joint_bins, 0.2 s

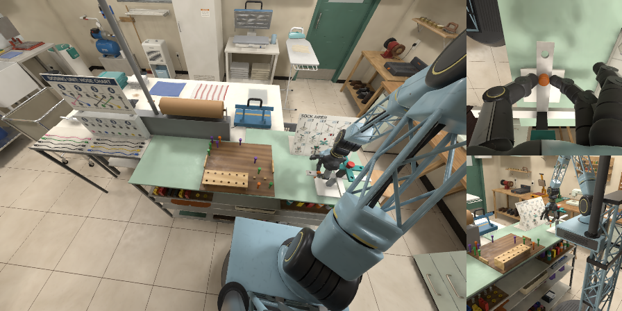R joints 29 33 7 125 -8 22 -17, 547 -202 1055, 2 1 -100, 100 3 2, 19, tips 0 -23 175, 30 95 176, 0 19 178, -30 95 176. Torso joints 705. Base. Camera 12 215 1847, 58 10 -81, 16 -99 0

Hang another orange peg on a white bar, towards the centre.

129 122 130 129 128 133 129 60 128 121 128 128 138 123 128 135 128 128 139 122 128 128 128 128
